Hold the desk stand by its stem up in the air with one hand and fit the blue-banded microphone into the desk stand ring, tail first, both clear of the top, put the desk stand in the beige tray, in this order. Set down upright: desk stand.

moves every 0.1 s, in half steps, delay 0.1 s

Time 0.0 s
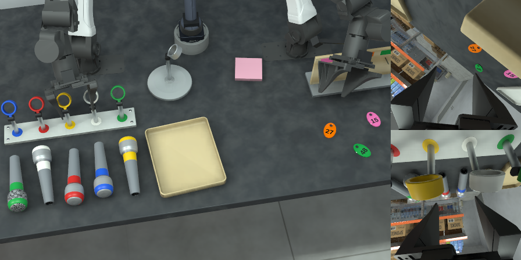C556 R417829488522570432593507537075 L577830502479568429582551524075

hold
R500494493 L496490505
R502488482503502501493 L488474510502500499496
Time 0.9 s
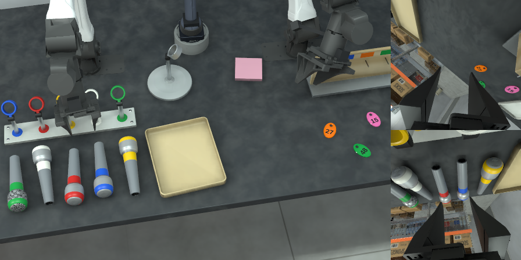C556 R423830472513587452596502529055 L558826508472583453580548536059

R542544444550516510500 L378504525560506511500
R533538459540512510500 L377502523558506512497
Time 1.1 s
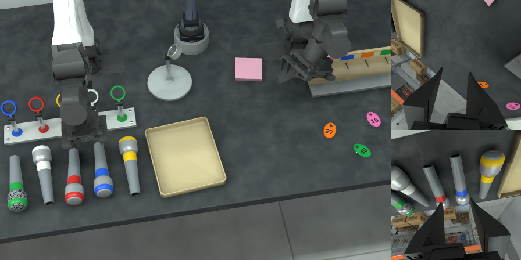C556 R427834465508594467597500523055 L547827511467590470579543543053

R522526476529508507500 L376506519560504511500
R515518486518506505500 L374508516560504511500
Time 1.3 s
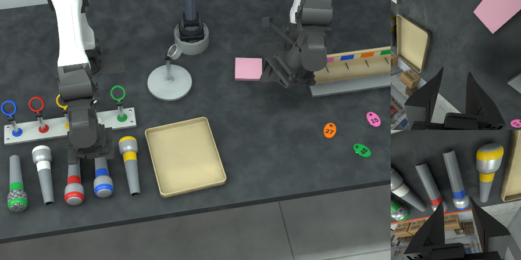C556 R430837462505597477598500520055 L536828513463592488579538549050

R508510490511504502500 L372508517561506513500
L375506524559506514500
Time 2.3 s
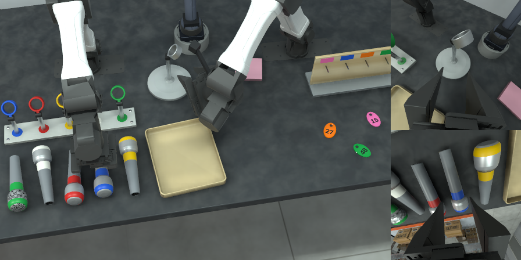C556 R431838460503598483598500519055 L485831523451562561580504560050

L474504505513500501500
L485502503
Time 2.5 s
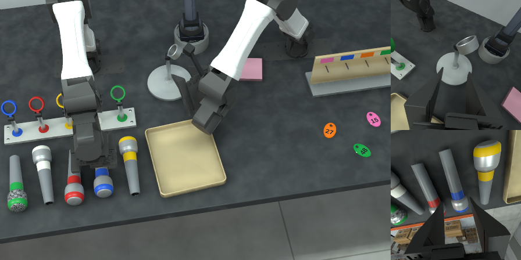C556 R431838460503598483598500519055 L481831524451557566580501560050

hold
hold
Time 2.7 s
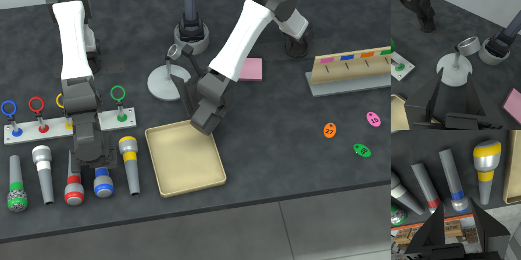C556 R431838460503598483598500519055 L480831524451556566580500560050

R502504499
R503516501501498502500 L490506507504504499500
R504534502501494502500 L487512516503510498500
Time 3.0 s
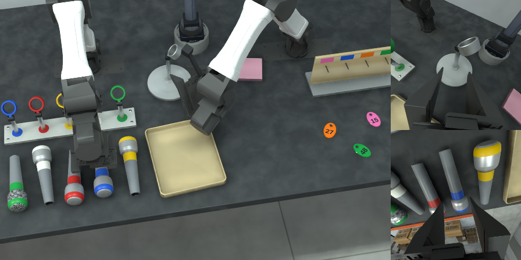C556 R431838460503598483598500519055 L480831524451556566580500560050

R504554502501490502500 L478520529507516496500
R503566505501490502500 L474526536506518494500
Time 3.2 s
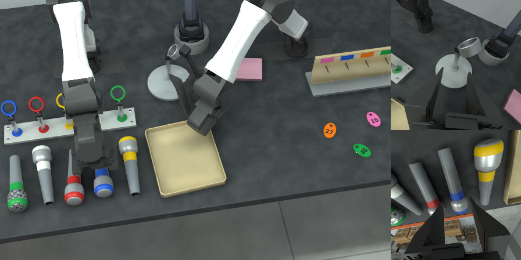C556 R432841460504598482598500520055 L479832526453556569582499557050

R504562502500492500500 L471530540506520494500
R503554501 L473528539506520494500
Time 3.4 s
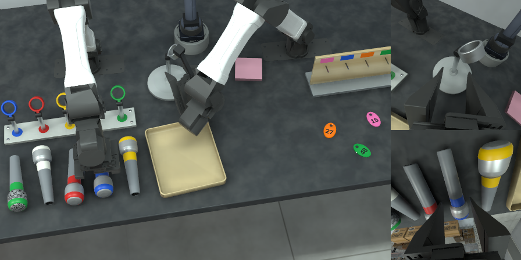C556 R432846460504598482597500523055 L476835529458555572585496552050

R504546499 L477522534504520495500
R506542498503496501500 L483518528502518496500
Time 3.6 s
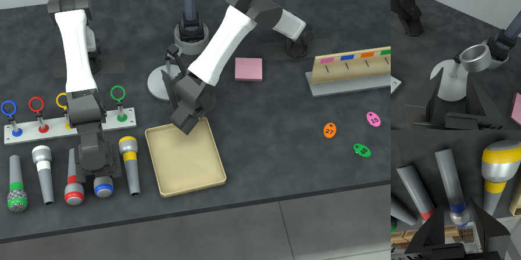C556 R432850459504598481597500523055 L474837533463554575588494547050

R504532502 L488516522501516497500
L492516520501512497500
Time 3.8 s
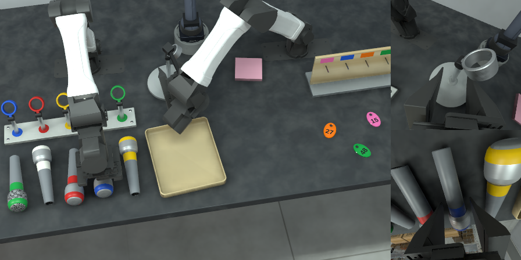C556 R432853459504598481597501524055 L472837535467554577590494543050

L495512515501508497500
hold
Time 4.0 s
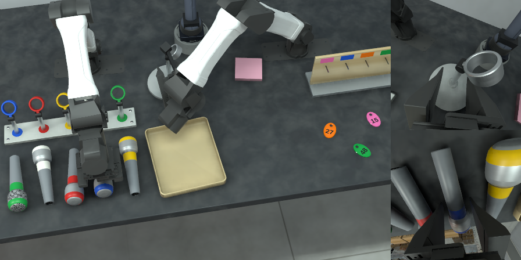C556 R432853459504598481597501524055 L471838537470554578591493540050

hold
R502510503503496501460 L501508502499504498460
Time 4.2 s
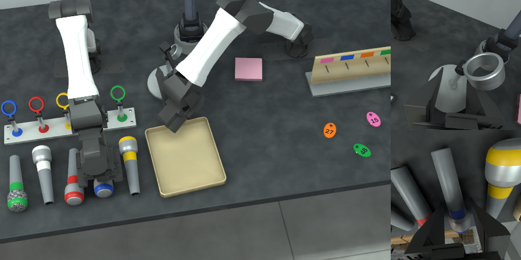C556 R432853459504598481597501524055 L471838537470554579592493540050

R502510503503496501460 L501508502499504498460
R502510503503498501460 L501506502501504497460
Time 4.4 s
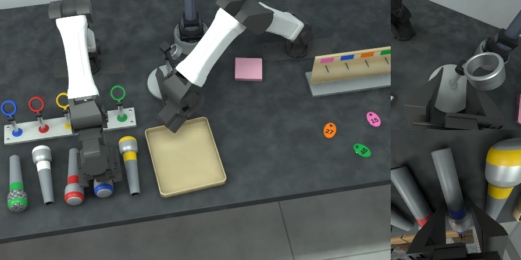C556 R432853459504598481597501524040 L471839537470554579592493539050

R504510502502498499468
L501506502499502498460
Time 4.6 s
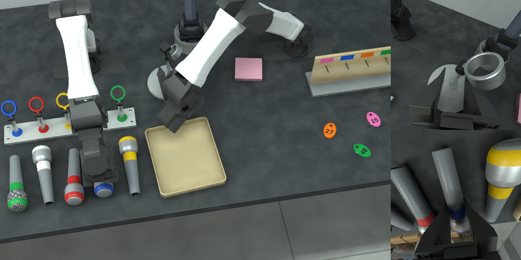C556 R432853459504598481597501524032 L471838537471554579592493539031

hold
hold
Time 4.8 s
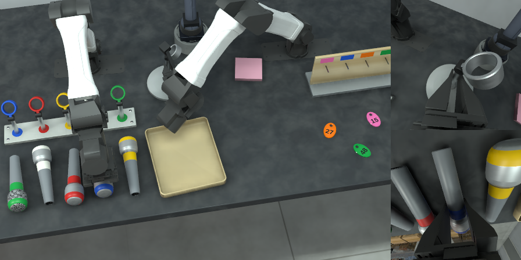C556 R432853459504598481597501524032 L471838537471554579592492539012

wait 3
R505480497499498498500 L492470503508492505500
R506448491493498497500 L486434504514482510500
R510418489490500495500 L480398506519474514500
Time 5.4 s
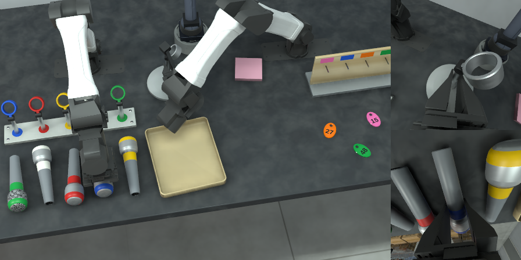C556 R432853460504598482597500524032 L471838537470554579591492540012

R516394485485502491500 L476366504524466518500
R528378477475504483500 L476348489524460522500
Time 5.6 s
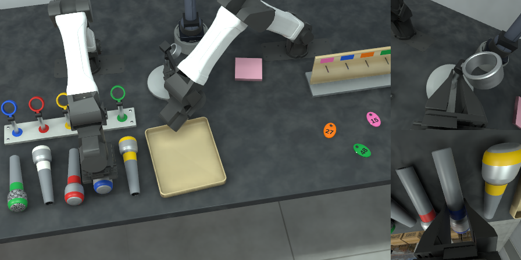C556 R432848460504598483597500524032 L472837537468554578589490544012

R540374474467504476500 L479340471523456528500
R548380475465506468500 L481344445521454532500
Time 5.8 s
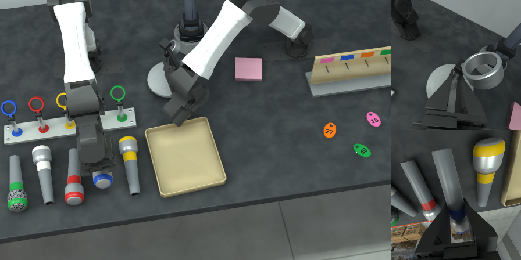C556 R434839458508597477597497523032 L471833536462553575586490551012

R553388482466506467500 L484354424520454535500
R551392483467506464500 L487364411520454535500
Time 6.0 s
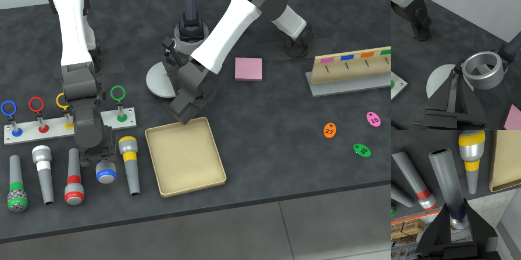C556 R438831457516594469597490521032 L471828530453553570580492560012

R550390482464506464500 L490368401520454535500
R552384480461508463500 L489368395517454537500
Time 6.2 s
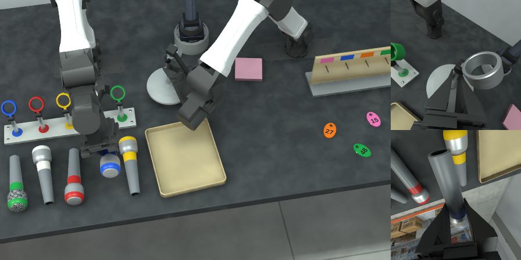C556 R442824457524589462596482520032 L472827522446553565573490568012

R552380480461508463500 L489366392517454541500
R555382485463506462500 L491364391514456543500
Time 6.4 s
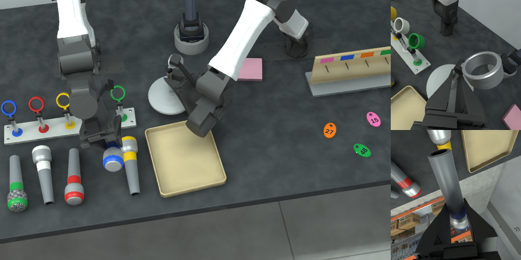C556 R446815455531582453595475519032 L473826513438553558564490576012

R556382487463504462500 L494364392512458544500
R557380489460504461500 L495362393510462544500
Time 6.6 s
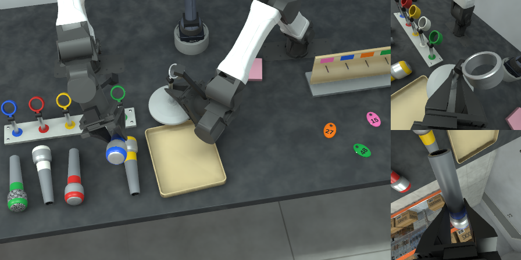C556 R450807454538575445593467519032 L473825503431552550553489584012

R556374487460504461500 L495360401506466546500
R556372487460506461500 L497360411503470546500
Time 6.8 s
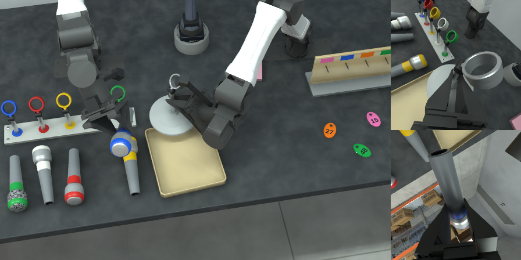C556 R454799454543566438590460520032 L474823493426552541542489590012

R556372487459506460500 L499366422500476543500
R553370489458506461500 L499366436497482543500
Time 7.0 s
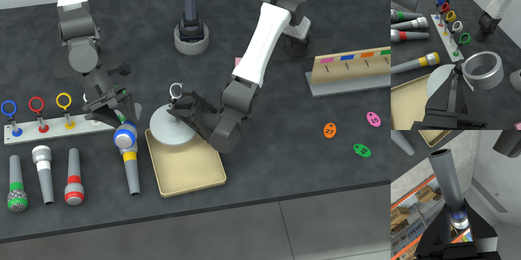C556 R457793453546559433587455520032 L474822486422552534534489593012

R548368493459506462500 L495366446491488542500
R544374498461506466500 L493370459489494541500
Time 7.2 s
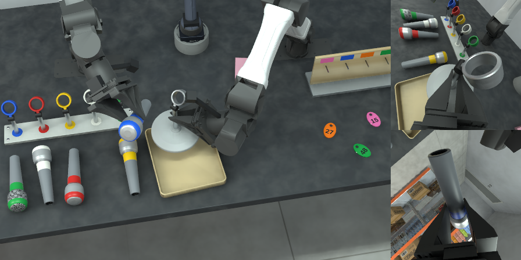C556 R462784452550545426581447523032 L476821478419552527524487596012

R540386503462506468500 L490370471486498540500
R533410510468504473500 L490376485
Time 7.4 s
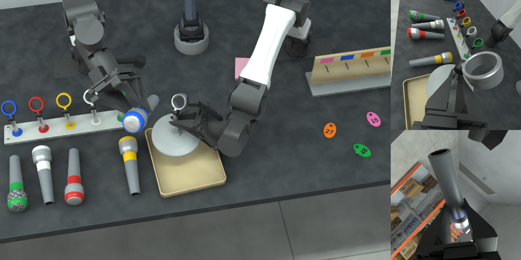C556 R466777451552536422578442525032 L476819475418552524520488597012

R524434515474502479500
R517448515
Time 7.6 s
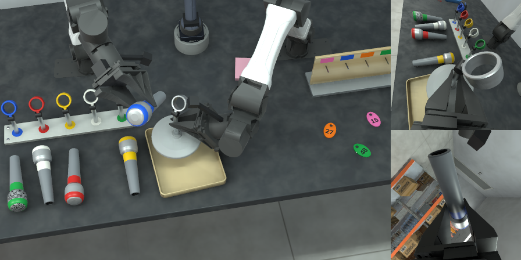C556 R469774452552529420575439527032 L476819474417552522519488597012

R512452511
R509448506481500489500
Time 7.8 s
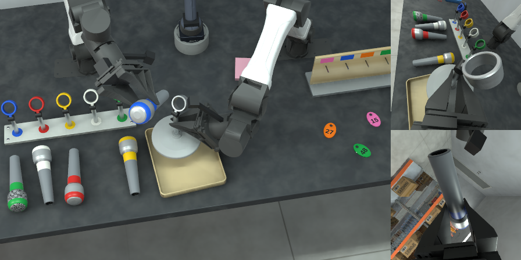C556 R470775454553529420574439527032 L476819474417552522519488597012

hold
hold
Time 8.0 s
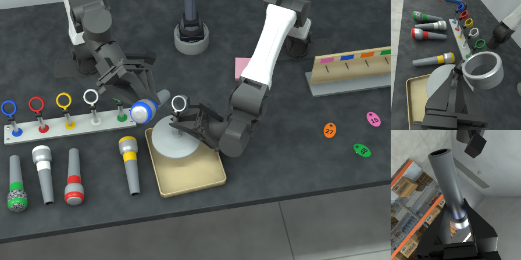C556 R470775454553528420574439527032 L476819474417552522519488597012

hold
R504442502477504486500
R504444502472510483500
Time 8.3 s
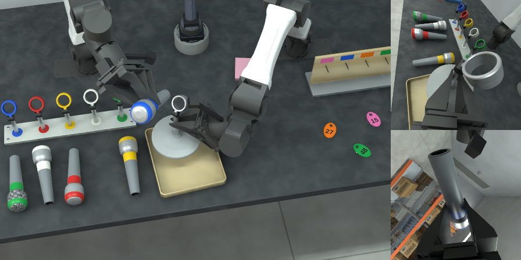C556 R470775454553528420574439527032 L476819474417552522519488597012

R503450505466514481500
R504454507464516481500
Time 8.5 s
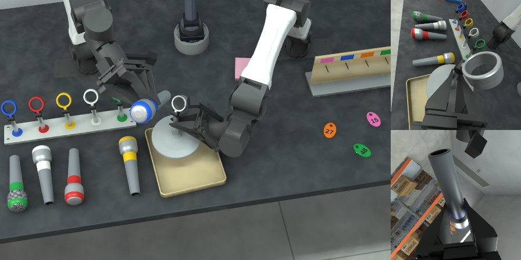C556 R470775454551525418574438527032 L476819474417552522519488597012

R508460512464516481500
R511464517466514481500
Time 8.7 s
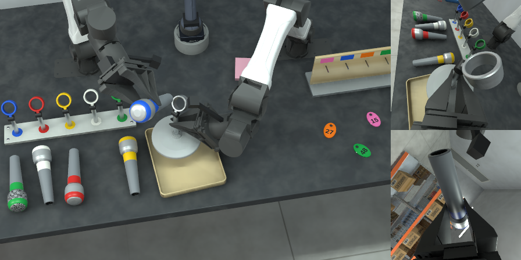C556 R470776455547520414574439527032 L476819474417552522519488597012

R511464521471510481500
R510460522476506482500
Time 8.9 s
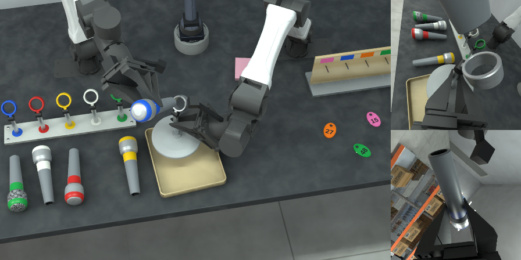C556 R471779456543514411575439527032 L476819474417552522519488597012

R509452518
R508444512480502484500
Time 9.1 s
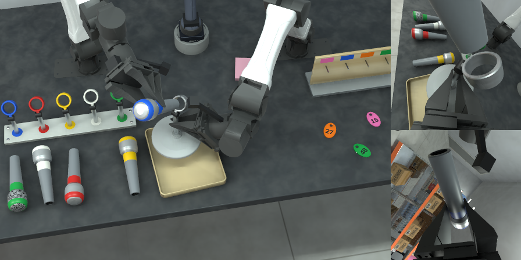C556 R472781458542512410574439526032 L476819474417552522519488597012

hold
hold
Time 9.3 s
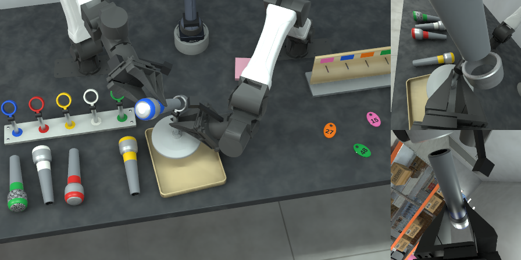C556 R473782459541511410575439526032 L476819474417552522519488597012

hold
R502444506482502483500
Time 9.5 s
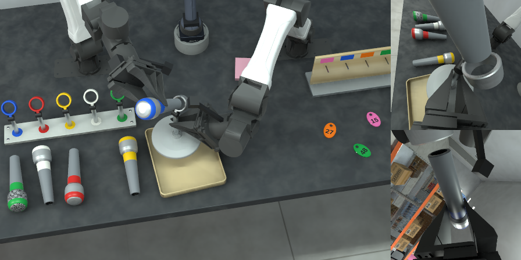C556 R473782459541511410575439526032 L476819474417552522519488597012

R504450509484502482500
R506456513484502482500
